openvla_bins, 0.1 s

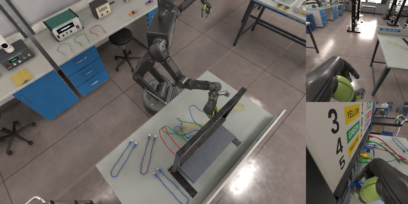R 427 116 1193, 43 77 47, -75 60 -30, 0, tips 14 37 124, 16 59 126, 7 45 63, -10 43 56, -22 42 51. L 490 -814 1625, -23 89 39, -91 -34 25, 14, tips 15 -26 124, 15 -67 125, 6 -44 74, -10 -40 66, -21 -39 60. Base. Camera 1322, -6 -49 -87

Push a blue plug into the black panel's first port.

130 129 127 128 128 128 0 128 128 128 128 128 128 128 128 128 128 128 128 128 128 128 128 128 128 128 128 128 38 128 128 128 128 128 128 128 128 128 128 128 128 128 128 128 128 128 128
